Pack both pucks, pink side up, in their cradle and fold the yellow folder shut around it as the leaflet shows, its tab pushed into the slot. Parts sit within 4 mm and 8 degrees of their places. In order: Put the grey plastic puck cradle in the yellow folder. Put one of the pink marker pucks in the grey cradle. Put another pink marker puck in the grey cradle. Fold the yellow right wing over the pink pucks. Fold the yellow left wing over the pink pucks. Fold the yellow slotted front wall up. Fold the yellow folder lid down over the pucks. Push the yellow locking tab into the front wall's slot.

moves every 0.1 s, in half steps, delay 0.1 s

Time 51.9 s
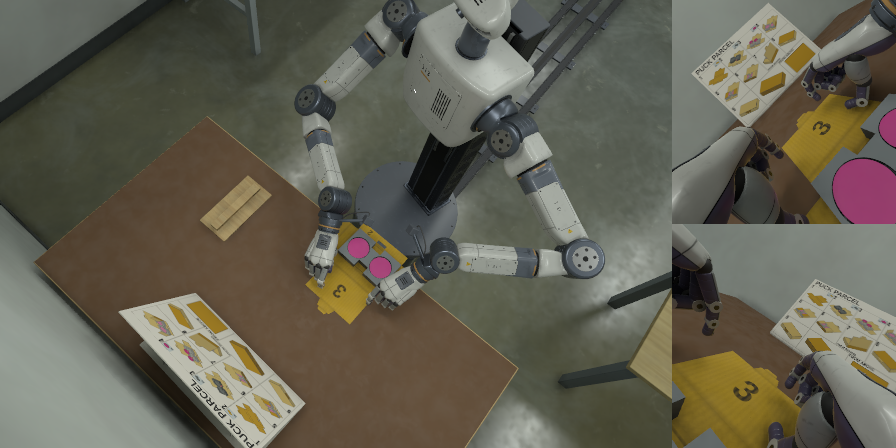C567 R510838347501588452464456418023t516520613i516573614m506544572r490540565l479539558e501810472 L548832335482598490587520545051t515498625i515409625m506456575r490460566l479461560e660780343

Rt500489495i499510496m500500503r500500502l500500502 L497506521512532486500
R499500502t499479500i498517502m500500502r500500502l500500502 L497506521512532486500
Rt498477499m500500504 L500508521511528488500
Rt498482501r500500502l500500501 L505510519508518493500
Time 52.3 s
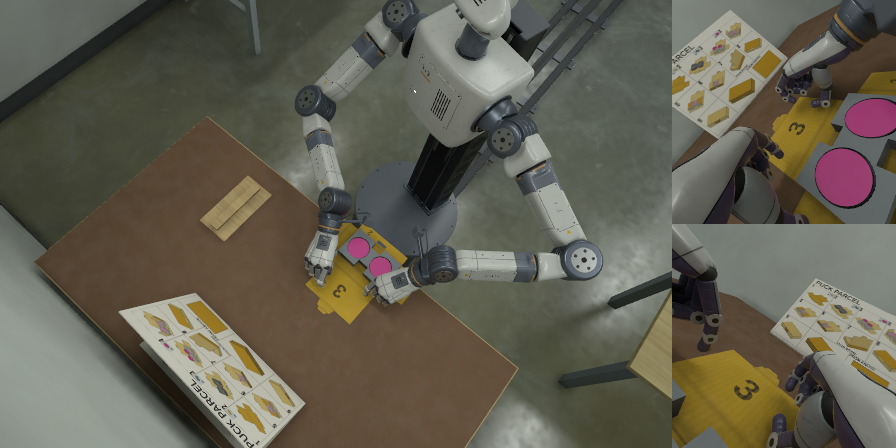C567 R509839347501588452464456418022t516521609i516574609m506544573r490540565l479539558e501810472 L548833339491600502596508526050t515498625i515409625m506456575r490460566l479461560e658780342

Rt498488500m500500501r500500501 L510512519505510496500
L513514521
L514514519
L514510517
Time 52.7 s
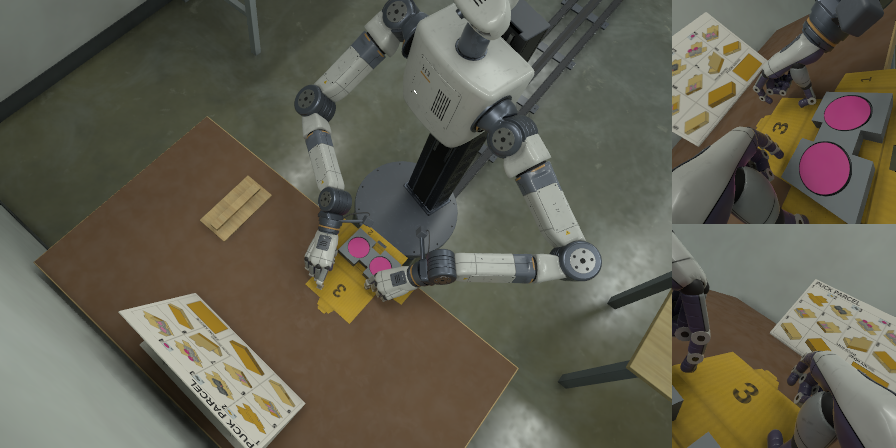C567 R509838347501588452464456418038t515509610i515581612m506544574r490540566l478539559e501809472 L550836343495600506598504517050t515498625i515409625m506456575r490460566l479461560e658780342

Rt499495500 L509502512
Rt499496500 L506500510
Rt499497501 L502500508
hold
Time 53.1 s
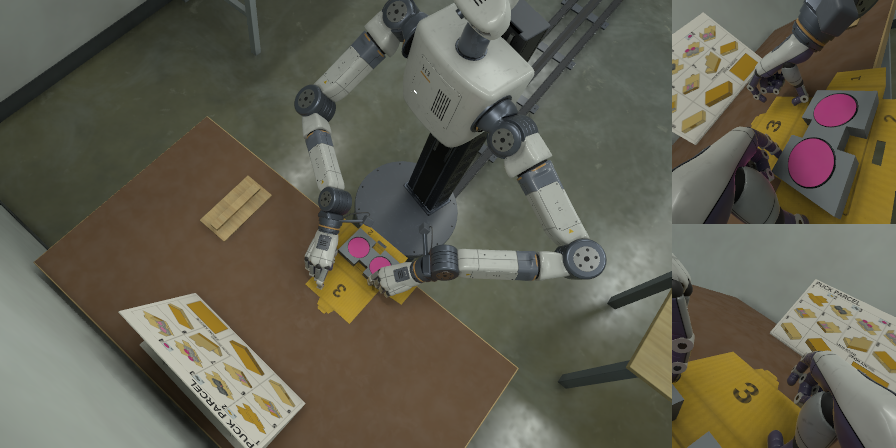C567 R510838347501588452465456418038t515509609i515581612m506544574r490540566l478539559e501809472 L552837346495600506598504518051t515498625i515409625m506456575r490460566l479461560e660778342

L498500499
Rt499495501 L495498493
L493498492
Rt499494501 L494498494
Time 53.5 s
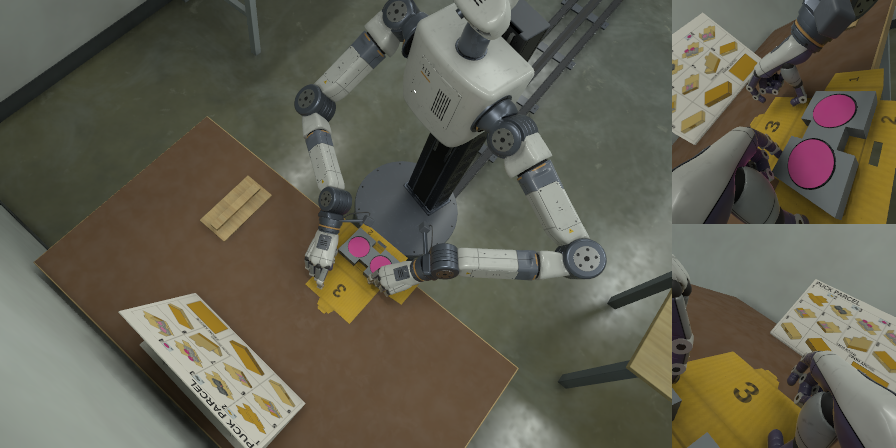C567 R510838347501588452464456418037t515510610i515581612m506544574r490540566l478539559e501809472 L552836346495600506598504518051t515498625i515409625m506456575r490460566l479461560e660778342

L497500498
Rt499493501
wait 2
R499500502e501494503 L498490499e498484499
R499484502e503476504 L498474499e498468499
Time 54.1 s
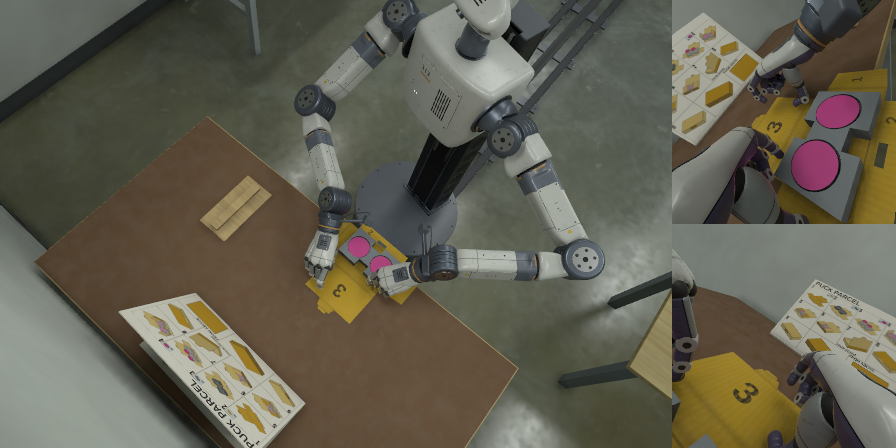C567 R510838347501588452465456418038t515509610i515581612m506544574r490540566l478539559e501809472 L551836346495600506598504517051t515498625i515409625m506456575r490460566l479461560e659779342

R497464501e503460504 L500456500e500454500
R499454502t500503500e501456503 L502454501e500452500
R502460501t501508500e500462500 L502462501e500460500
R500478500t501508500e500478500 L500478500e500478500
